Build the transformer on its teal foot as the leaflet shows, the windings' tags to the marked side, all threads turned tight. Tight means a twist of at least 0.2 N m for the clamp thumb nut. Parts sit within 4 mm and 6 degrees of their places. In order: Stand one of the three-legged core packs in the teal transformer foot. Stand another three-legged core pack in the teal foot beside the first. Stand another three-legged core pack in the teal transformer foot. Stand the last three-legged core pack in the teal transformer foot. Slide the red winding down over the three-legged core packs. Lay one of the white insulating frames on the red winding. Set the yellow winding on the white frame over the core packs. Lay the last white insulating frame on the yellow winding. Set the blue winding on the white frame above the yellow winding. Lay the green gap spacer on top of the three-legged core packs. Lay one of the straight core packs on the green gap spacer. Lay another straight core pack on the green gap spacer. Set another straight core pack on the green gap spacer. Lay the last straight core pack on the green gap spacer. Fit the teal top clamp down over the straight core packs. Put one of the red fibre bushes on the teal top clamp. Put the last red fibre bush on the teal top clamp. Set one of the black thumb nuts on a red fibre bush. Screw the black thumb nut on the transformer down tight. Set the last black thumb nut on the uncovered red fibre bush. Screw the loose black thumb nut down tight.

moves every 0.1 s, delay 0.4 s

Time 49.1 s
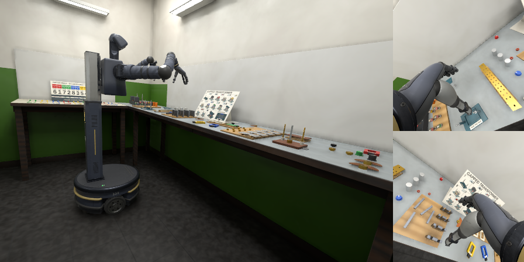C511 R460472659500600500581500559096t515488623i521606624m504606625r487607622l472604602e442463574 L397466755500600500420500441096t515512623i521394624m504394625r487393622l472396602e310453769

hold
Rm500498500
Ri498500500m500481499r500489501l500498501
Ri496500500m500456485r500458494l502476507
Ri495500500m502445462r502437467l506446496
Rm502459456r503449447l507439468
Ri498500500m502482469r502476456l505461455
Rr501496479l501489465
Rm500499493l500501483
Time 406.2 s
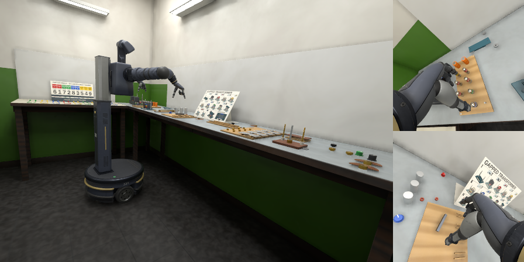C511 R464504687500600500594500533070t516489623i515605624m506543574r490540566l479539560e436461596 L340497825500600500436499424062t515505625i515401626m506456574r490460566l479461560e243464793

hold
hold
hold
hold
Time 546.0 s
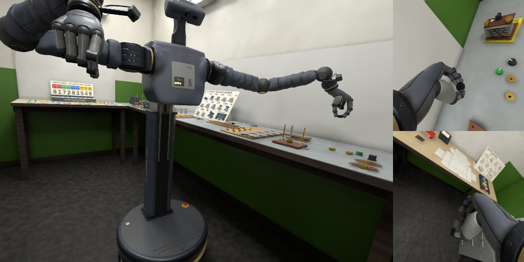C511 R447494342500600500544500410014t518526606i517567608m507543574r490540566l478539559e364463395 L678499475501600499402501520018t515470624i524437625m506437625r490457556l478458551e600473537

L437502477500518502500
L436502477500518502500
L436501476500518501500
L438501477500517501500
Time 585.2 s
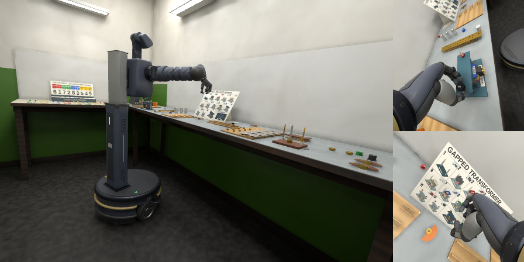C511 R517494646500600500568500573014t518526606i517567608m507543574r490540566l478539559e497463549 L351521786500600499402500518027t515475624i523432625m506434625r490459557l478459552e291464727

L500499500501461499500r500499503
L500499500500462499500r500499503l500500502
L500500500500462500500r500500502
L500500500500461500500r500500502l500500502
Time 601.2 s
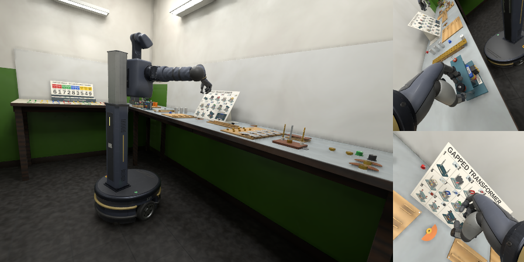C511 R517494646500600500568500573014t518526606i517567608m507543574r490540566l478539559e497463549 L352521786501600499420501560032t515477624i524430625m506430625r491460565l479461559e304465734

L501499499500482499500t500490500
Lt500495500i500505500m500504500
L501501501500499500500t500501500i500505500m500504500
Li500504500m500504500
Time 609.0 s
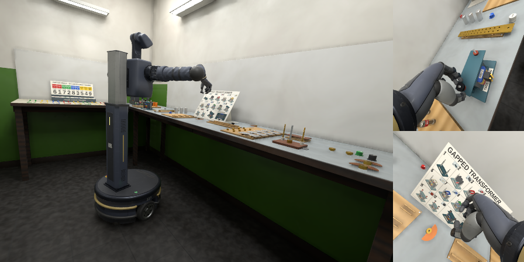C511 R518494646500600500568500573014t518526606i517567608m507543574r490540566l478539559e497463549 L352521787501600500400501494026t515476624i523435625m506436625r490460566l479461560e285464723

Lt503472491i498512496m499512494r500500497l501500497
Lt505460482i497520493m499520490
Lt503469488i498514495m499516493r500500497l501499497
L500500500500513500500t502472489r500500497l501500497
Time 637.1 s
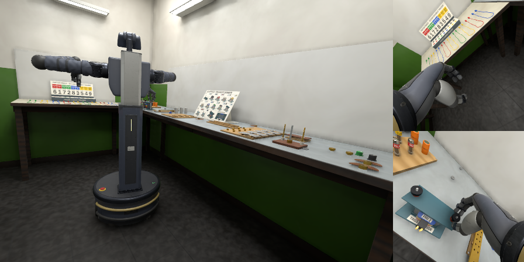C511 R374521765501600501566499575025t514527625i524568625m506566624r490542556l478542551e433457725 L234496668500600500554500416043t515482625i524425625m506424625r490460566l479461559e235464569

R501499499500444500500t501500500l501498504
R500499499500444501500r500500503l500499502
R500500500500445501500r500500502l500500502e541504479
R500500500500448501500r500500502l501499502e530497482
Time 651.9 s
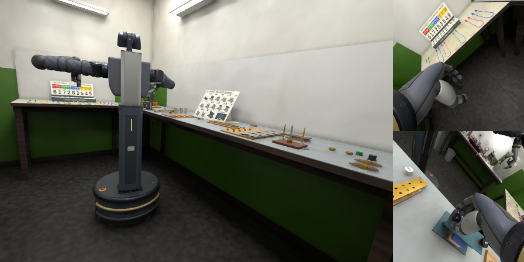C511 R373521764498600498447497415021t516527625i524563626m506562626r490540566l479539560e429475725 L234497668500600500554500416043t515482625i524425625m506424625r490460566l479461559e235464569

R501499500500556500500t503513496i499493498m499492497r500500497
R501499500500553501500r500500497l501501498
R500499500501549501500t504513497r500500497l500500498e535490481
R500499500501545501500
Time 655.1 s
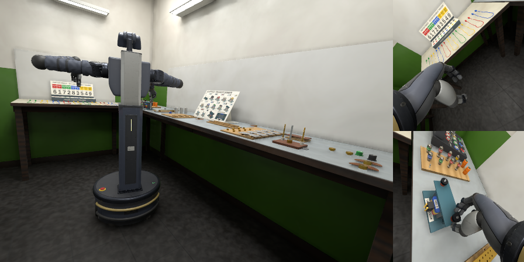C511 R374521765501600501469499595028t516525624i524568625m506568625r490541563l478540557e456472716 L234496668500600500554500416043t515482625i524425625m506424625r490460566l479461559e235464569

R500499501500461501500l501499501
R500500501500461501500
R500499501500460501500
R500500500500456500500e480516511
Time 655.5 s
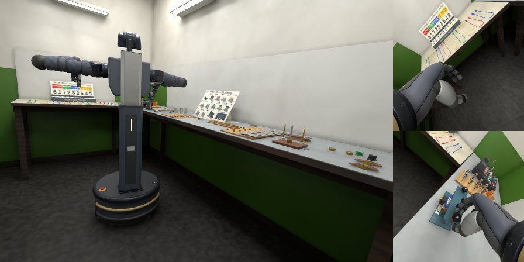C511 R373521764500600501423500563028t516525624i523568625m506568625r490541565l478540559e463469711 L234496668500600500554500416043t515482625i524425625m506424625r490460566l479461559e235464569

R500500499500452500500
R499501499500448500500
R499500500501445500500t499503500i500497500m500497500
R499500500501444500500t499505500i500496500m500495500
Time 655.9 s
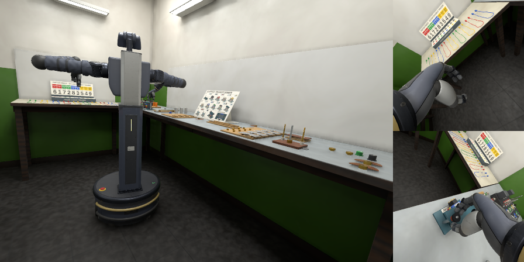C511 R374521765499600500400499500028t516525624i523568625m506568625r490541566l479539560e458473714 L234496668500600500554500416043t515482625i524425625m506424625r490460566l479461559e235464569

R500500500500446500500i500496500
R500499499500465499500t500499500i500495500m500495500
R500499499500489499500t500503500i500499500m500499500
R501500500501518499500t501508498i500498499m500498499r500500499l500501498e520499496
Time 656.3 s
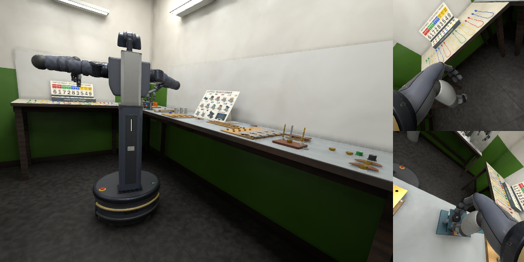C511 R374521765498600499430498428022t515528625i523565625m506564625r490541566l479539560e439476723 L234496668500600500554500416043t515482625i524425625m506424625r490460566l479461559e235464569

R502500501501542499500t501514497i499497499m500497498r500500497l500500497
R502500500500553499500t501514496i499496498m500496498l501500497
R501499499500556500500t503513496i499494498m500495497r500500497l501500497e554499479
R500499499500554501500r500500497
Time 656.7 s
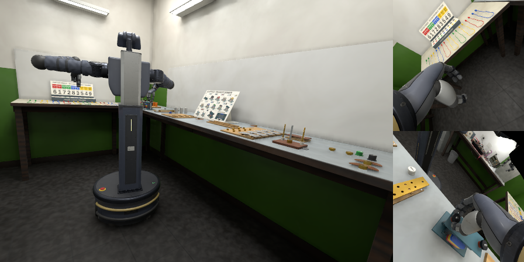C511 R373521765499600499438498422020t515528625i523563625m506562625r490541566l479539560e433475725 L234497668500600500554500416043t515482625i524425625m506424625r490460566l479461559e235464569

R500499499500551501500l500500498
R500499499500548501500m500495498r500500497l500500498
R500499499501544501500
R499499499501541501500r500501497l500501498e512490493
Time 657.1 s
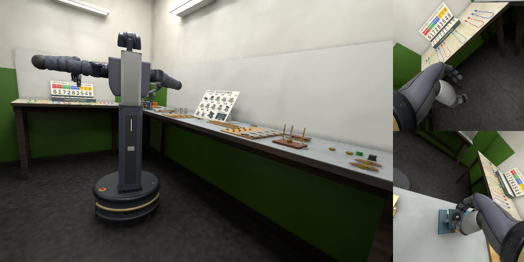C511 R374521765500600500401499488017t514530624i523563625m506562624r490541562l479539556e454475717 L234496668500600500554500416043t515482625i524425625m506424625r490460566l479461559e235464569

R499499499500541500500
R499499499500541500500
R499499500501543500500i499493498r499501498l500501498
R499499500501548500500
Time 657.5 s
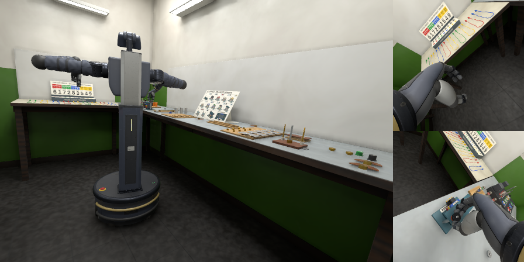C511 R374521765499600500414499551017t514530624i523563625m506562624r491541559l479540553e463472711 L234496668500600500554500416043t515482625i524425625m506424625r490460566l479461559e235464569

R499499500501552500500
R499499500501555500500
R499499501501556500500
R499499501501556499500
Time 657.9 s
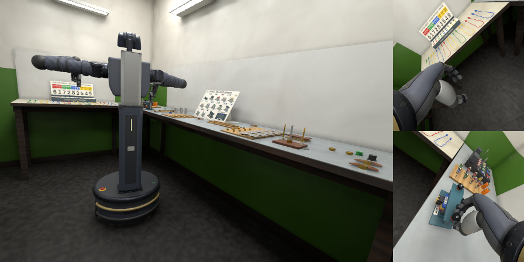C511 R374521765500600500462500592017t514530624i524563625m506562624r490542557l478541551e460472713 L234496668500600500554500416043t515482625i524425625m506424625r490460566l479461559e235464569

R500498501501553499500t503509498i499495499m500497499r500501500l500501500e453502516
R500498501501535499500t501503500i500499500m500499500l500501500e469495510
R500499501501510499500t500499500i500501500m500501500r500499500l500499500e490490504
R500499501500480500500t500499500i500503500m500503500r500499500l500499500e516486497
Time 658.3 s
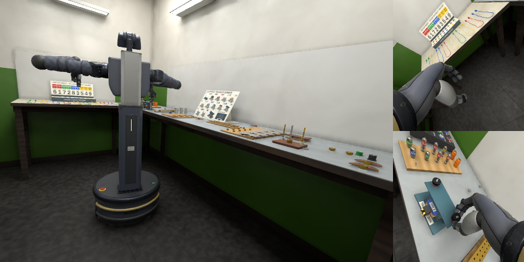C511 R374521765500600500540500592017t514530624i523563625m506561624r490542556l478541551e443476722 L234496668500600500554500416043t515482625i524425625m506424625r490460566l479461559e235464569

R500500501500456501500t501498500i500503500m500503500
R501500500500446501500
R501500499501444500500
R500499499501444500500
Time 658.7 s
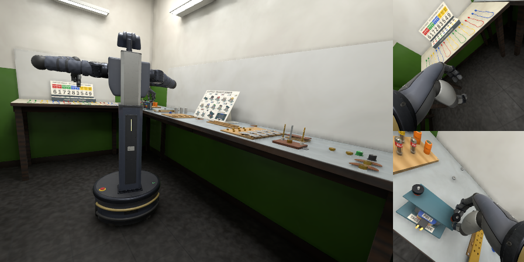C511 R374521765501600501555499583021t514527624i523564625m506563624r490541556l478541551e438473724 L234497668500600500554500416043t515482625i524425625m506424625r490460566l479461559e235464569

R499499500500446501500m500501500
R500499500500451501500i500501500m500502500r500500503l501498502
R500499500501457501500r500499503l501498503
R500500500500459501500l501499505
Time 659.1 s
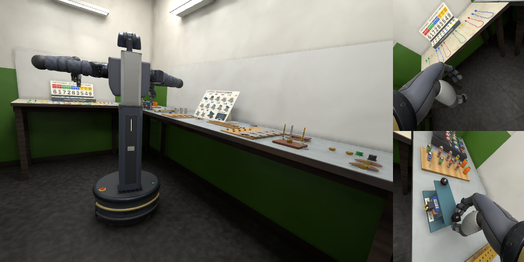C511 R374521765501600501478500598024t515526624i524566625m506565624r490541556l478541551e457471716 L234496668500600500554500416043t515482625i524425625m506424625r490460566l479461559e235464569

R500500501500460501500i500501500m500501501r500499505
R500499501500460501500t500499500
R500500500500459500500r500500504l500500502
R500500500501456500500r500501503
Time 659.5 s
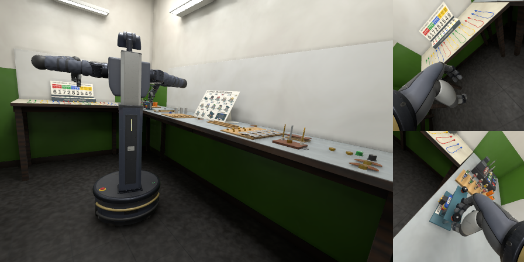C511 R374521764500600500422500563026t515526624i524567625m506567625r490541559l478539554e463471711 L234496668500600500554500416043t515482625i524425625m506424625r490460566l479461559e235464569

R500500500500454501500r500500502l500500502
R499500500500450501500r500500502
R499500499500446500500t500503500i500498500m500496500l501500502
R499500499501444499500t500505500i500496500m500495500e444496522
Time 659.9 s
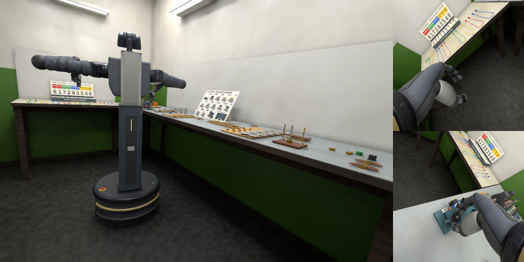C511 R374521765499600500400499507027t515525624i524568625m506568625r490540564l478539557e458474714 L234496668500600500554500416043t515482625i524425625m506424625r490460566l479461559e235464569

R500499500501446500500m500495500
R500499500500465500500t500499500i500496500m500496500
R500500499500489499500t500499500i500496501m500499500
R501500500501518498500t500504499i500501500m500499499
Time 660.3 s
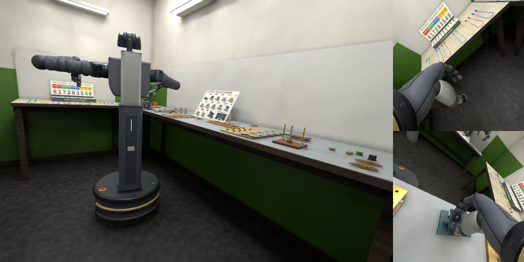C511 R374521764499600499423498436023t515527624i524566625m506565626r490540566l479539559e439475723 L234496668500600500554500416043t515482625i524425625m506424625r490460566l479461559e235464569

R502500501501541499500t501509498i500499499m500497498r500500498l500500499e544501489
R502500500500553500500t501510498r500500497l500500497
R501500499500556500500t502509498i499496499m500495498
R501499499500554501500t502509498m500494498r500500497l501500497
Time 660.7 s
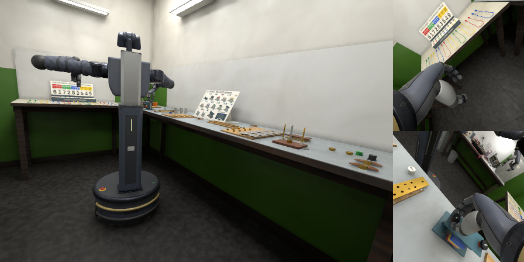C511 R373521764499600499437499422021t515527625i524563626m506562625r490540566l479539560e433475725 L234497668500600500554500416043t515482625i524425625m506424625r490460566l479461559e235464569

R500499499500551501500t503510498i499495499m500493498r500500497l501501498
R500500499500548501500t503512497i499494498l501501498e528490484
R500499499500544501500t503513496m499492497r500500497l500500498
R500499499500541501500i499494498l500500498
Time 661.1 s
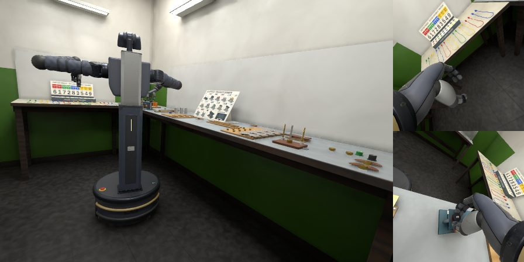C511 R374521765499600500401499488019t514529624i523563625m506562625r490540563l479539557e454475717 L234496668500600500554500416043t515482625i524425625m506424625r490460566l479461559e235464569

R500500499500541500500r500501497l500500498
R500500499501542500500m500493497l500501498
R500499499501543500500
R499499499501547500500t502512497i499493498r500501498l500501499
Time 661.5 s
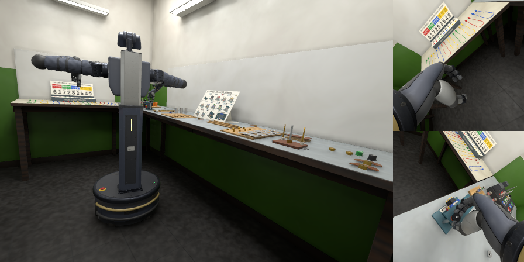C511 R374521765499600500414499551017t515530624i523563625m506561625r490540560l479540554e463471711 L234496668500600500554500416043t515482625i524425625m506424625r490460566l479461559e235464569

R499499500500552500500
R499499500501555500500
R499499500501556500500r499501499l500501499e454504522
R500499501501557499500
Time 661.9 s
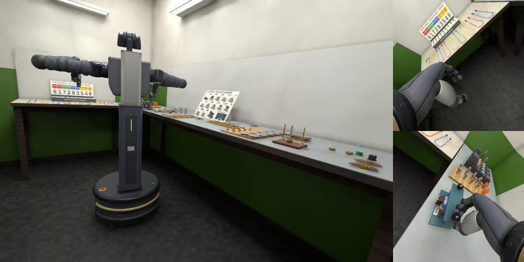C511 R374521765500600500461499592017t515530624i523564625m506561625r490541557l478541552e460472713 L234496668500600500554500416043t515482625i524425625m506424625r490460566l479461559e235464569

R500499500500553499500t501510497i499496498m500496498e453503516
R500499500501534499500t500504499i500499500m500499500r501500500l500499500e468495510
R500499501501514499500t500499500i500501500m500501500l500499501
Rt501498500i500502500m500502500
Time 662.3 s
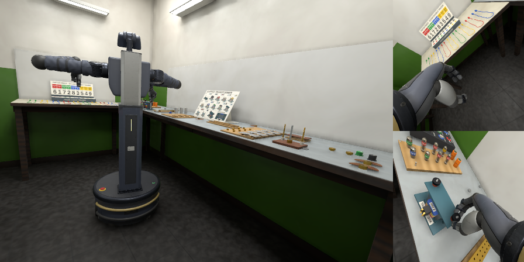C511 R374521765500600500549500587017t515529624i523563625m506560625r490542556l478542551e443475722 L234496668500600500554500416043t515482625i524425625m506424625r490460566l479461559e235464569

Rt501498500i500504500m500503500
Rt501498500m500503500
Ri500501500
R500500500500496500500
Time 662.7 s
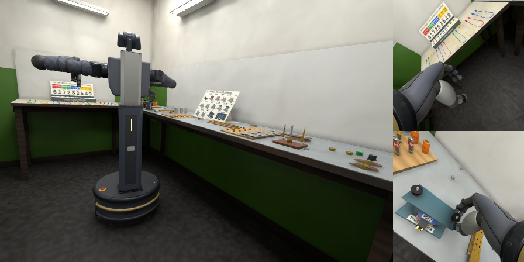C511 R374521765501600501566499575021t515527624i523564625m506562625r491542556l478541551e435473724 L234496668500600500554500416043t515482625i524425625m506424625r490460566l479461559e235464569

R500500500500477501500
R500500500500456501500t500501500i500501500m500503500r500498502l501500501e540492488
R501500499500445500500r499499503l500500503
R501499499500443500500r499499507l501499503
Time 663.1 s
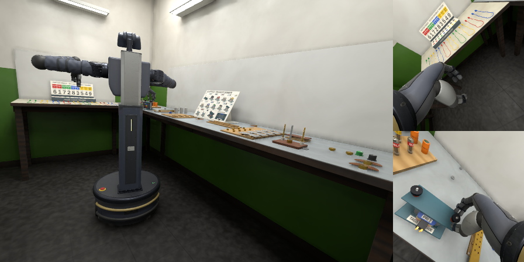C511 R374521765501600501562499579026t515525624i523566625m506565625r491542556l478541552e435473724 L234496668500600500554500416043t515482625i524425625m506424625r490460566l479461559e235464569

R500500499500444500500l501497504
R499500499500446501500l501498503e533494481
R499500500500451501500r500499503l501499503
R500499500500457501500r500500502l500500502e514494491
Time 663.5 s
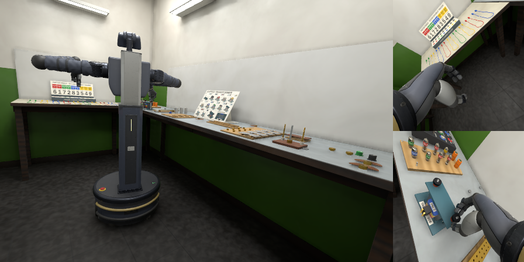C511 R374521765501600501498499600027t515526624i523567625m506568625r490541560l478541554e453471718 L234496668500600500554500416043t515482625i524425625m506424625r490460566l479461559e235464569

R500499500500460501500r500500502
R500499501500461502500l500500501
R500500501500461501500
R500500501501460501500l500501501
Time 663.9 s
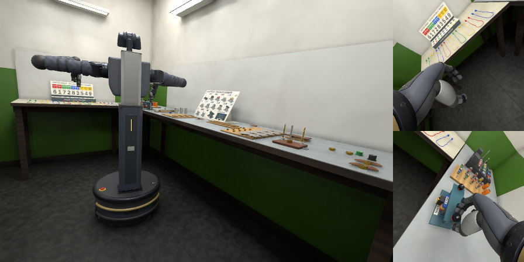C511 R374521764500600500427500569027t515526624i523567625m506568625r490540565l479538558e463469712 L234496668500600500554500416043t515482625i524425625m506424625r490460566l479461559e235464569

R500500500501456500500e480517511
R500500499500452500500
R500501499499448500500
R499500500500446500500t500503500i500499500m500497500
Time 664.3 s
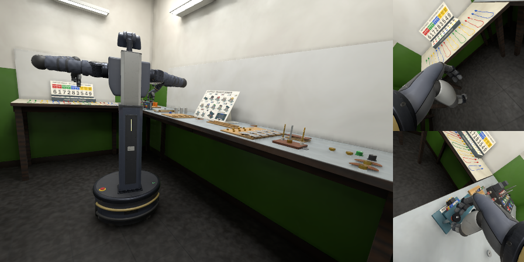C511 R374521765499600500401499517027t515526624i523567625m506568625r490540566l479539559e461470713 L234496668500600500554500416043t515482625i524425625m506424625r490460566l479461559e235464569

R499499500501444500500t500505500i500497500m500496500
R500499500501446500500m500496500e445492517
R500499499500465499500t499500500i500497500m500495500
R499499500500489499500i500497500
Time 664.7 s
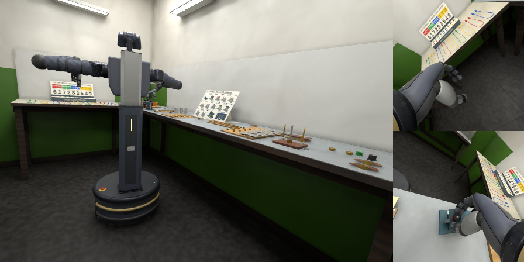C511 R374522765499600499412498453026t515526624i523567625m506567625r490540566l478539559e445476721 L234496668500600500554500416043t515482625i524425625m506424625r490460566l479461559e235463569

R501500500501518499500i500497500
R502500500501541499500i500497500
R502500500500553499500t501506499i500501500m500499499
R501500501500556500500t502511497i500499499m500496498r500500498l501500498e554497479
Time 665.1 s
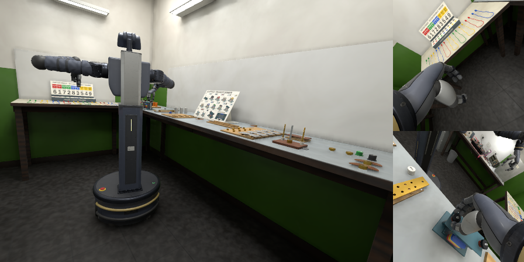C511 R373521765498600499443498418021t515527625i523563625m506561625r490540566l478539559e430474725 L234497668500600500554500416043t515482625i524425625m506424625r490460566l479461559e235464569

R501500501500555500500t502513497i499497499m500492497r500500497
R500500500500552501500t501511497l501500497
R500499500501548501500i499496499r500500497
R501499500501543501500t501508498i500497499m500493497r500500497l500500498
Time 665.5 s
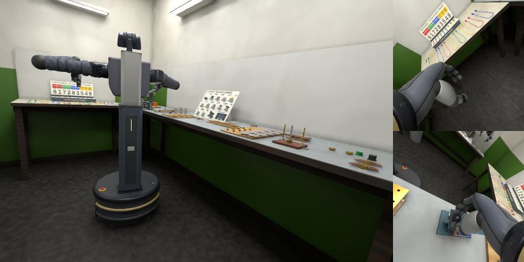C511 R374521765499600500405499469019t515529624i524563625m506563625r490540565l479539559e449475719 L234496668500600500554500416043t515482625i524425625m506424625r490460566l479461559e235464569

R500500500500541500500t501506498i500498499l500500498
R500500500500541500500r500500497l500500498
R501500500500541500500l500501498
R501499500500543500500t501509499r500501497l500501498
